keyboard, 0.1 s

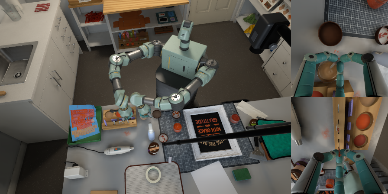R -207 1138 552, 0 100 0, 42 0 91, 0, tips 0 -9 146, 7 3 146, -7 3 147. L -52 1230 601, 34 93 -11, 62 -31 -72, 8, tips 0 11 132, 12 -6 133, -11 -4 131. Base. Camera 1280, -6 84 53, 100 7 0

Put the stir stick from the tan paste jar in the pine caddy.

L> x8
